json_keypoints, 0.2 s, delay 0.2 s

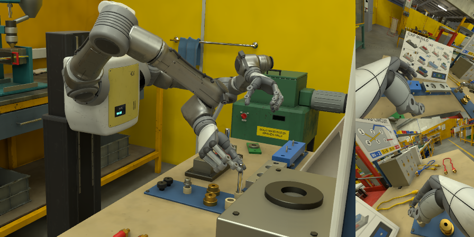R 686 -376 98, 82 -7 -57, -8 -100 0, 0, tips 16 37 134, 17 60 136, 7 47 76, -11 44 68. L 628 53 181, -1 -82 -58, -100 2 0, 71, tips 12 -7 134, 25 -94 136, 7 -95 135, -11 -95 131. Base. Camera 963 -1408 484, -39 89 -24, 91 41 3
{"right": {"points": [587.3, -368.1, 166.0, 686.4, -366.2, 97.7, 684.7, -386.2, 97.6], "thumb": [16.4, 37.3, 134.0], "index": [17.3, 60.0, 135.6], "middle": [7.1, 47.3, 76.2], "ring": [-10.9, 43.6, 67.7]}, "left": {"points": [629.6, 151.5, 250.1, 582.5, 54.2, 180.8, 673.4, 52.6, 181.1], "thumb": [11.5, -7.4, 133.5], "index": [25.2, -94.2, 135.5], "middle": [6.7, -94.8, 135.3], "ring": [-11.3, -95.1, 131.5]}, "base": [0.0, 0.0, 0.000]}

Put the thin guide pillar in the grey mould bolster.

{"right": {"points": [569.3, -346.5, 205.5, 668.4, -348.0, 137.1, 666.0, -367.8, 137.0], "thumb": [17.2, 51.9, 129.4], "index": [19.4, 44.8, 129.7], "middle": [7.2, 47.4, 71.3], "ring": [-10.9, 44.7, 62.6]}, "left": {"points": [629.0, 151.0, 250.5, 582.0, 53.8, 181.2, 672.8, 52.1, 181.5], "thumb": [11.9, -7.4, 133.6], "index": [25.2, -94.0, 135.6], "middle": [6.7, -95.1, 135.3], "ring": [-11.3, -94.9, 131.5]}, "base": [0.0, 0.1, 0.000]}
